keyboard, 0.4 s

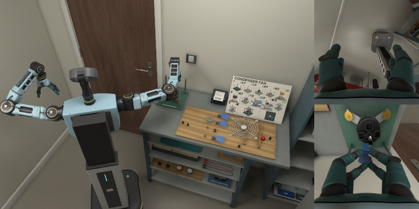R 104 1270 1635, 4 97 23, -94 -4 35, 11, tips 19 -14 130, 19 13 131, -19 10 130, -19 -4 130. L -818 1143 1362, 0 100 0, 98 0 18, 112, tips 19 66 131, 19 -66 131, -19 -66 131, -19 66 131. Base. Camera 1457, -2 69 73, 100 4 0

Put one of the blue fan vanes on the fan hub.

R> a3 f16 w5 q2 x11 thumb 0 2 -1 index 0 -3 -1 middle 0 -4 -2 ring 0 2 -2
